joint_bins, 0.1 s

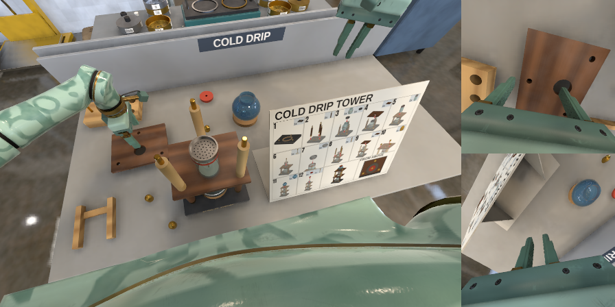R joints 122 64 -106 95 -117 113 -152, 501 -391 1022, 0 0 -100, 58 81 1, 19. L joints 76 32 -83 73 -136 94 105, 570 220 778, 0 0 -100, -100 -4 0, 89. Torso joints 280. Base. Camera 152 -16 1295, 45 -11 -89, -24 -97 0

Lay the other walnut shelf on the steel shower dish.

128 128 128 128 128 128 128 45 126 126 129 124 129 125 127 206 128 128 128 128
